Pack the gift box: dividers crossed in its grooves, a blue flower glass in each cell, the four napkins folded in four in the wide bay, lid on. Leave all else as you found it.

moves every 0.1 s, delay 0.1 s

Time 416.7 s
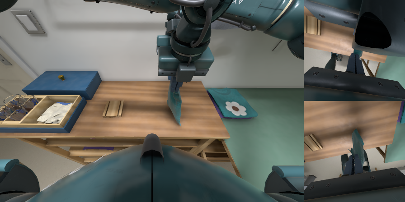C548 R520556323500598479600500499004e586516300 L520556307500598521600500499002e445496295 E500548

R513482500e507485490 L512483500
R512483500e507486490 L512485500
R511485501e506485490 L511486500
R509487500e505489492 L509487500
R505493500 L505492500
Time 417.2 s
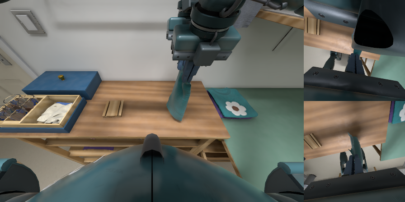C548 R527547323500598479600500499004e589507295 L527547306500598521600500499002e452493293 E500548

L502498500
hold
R500500500
hold
hold
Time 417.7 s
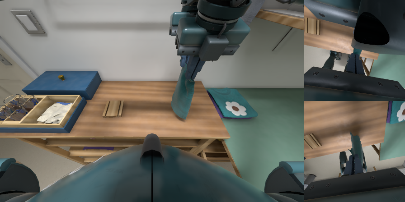C548 R528545323500598479600499499004e590506294 L529545306500598521600500499002e453492292 E500548

hold
B500502500
B500505500
B500509500
B500512500
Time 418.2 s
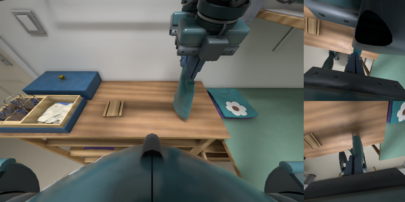C548 R528545323500598479600500499004e590506294 L529545306500598521600500499002e453492292 E500548

B500515500
B500517500
B500520500
B499523500
B499526500
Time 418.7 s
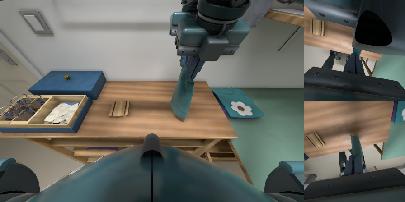C548 R529545323500598479600500499004e590506294 L529545306500598521600500499002e453492292 E500548

B500528500
B500530500
B500531500
B500533500
B500535500
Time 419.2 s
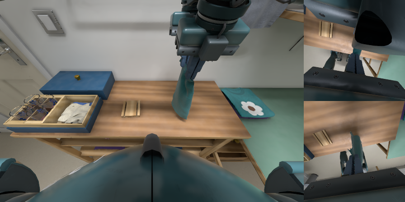C548 R529545323500598479600500499004e590506294 L529545306500598521600500499002e453492292 E500548

B499537500
B499538500
B499539500
B500539499
B500540499
